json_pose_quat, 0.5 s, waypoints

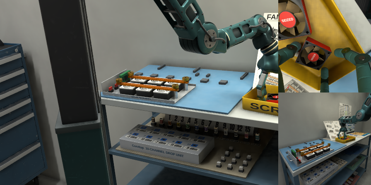R 493 229 916, -10 5 -99, -89 43 11, 71, tips 0 -65 152, 29 16 153, -29 16 153. Base. Camera -17 -997 1444, 5 94 -35, 99 -10 -11
{"arm": {"position": [0.493, 0.229, 0.916], "rotation": [0.029, 0.531, -0.846, -0.048], "gripper": 0.071, "thumb": [0.000, -0.065, 0.152], "index": [0.029, 0.016, 0.153], "middle": [-0.029, 0.016, 0.153]}, "base": [0.000, 0.000, 0.000]}

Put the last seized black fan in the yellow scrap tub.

{"arm": {"position": [0.493, 0.229, 0.985], "thumb": [0.000, -0.066, 0.152], "index": [0.029, 0.017, 0.153], "middle": [-0.029, 0.017, 0.153]}}
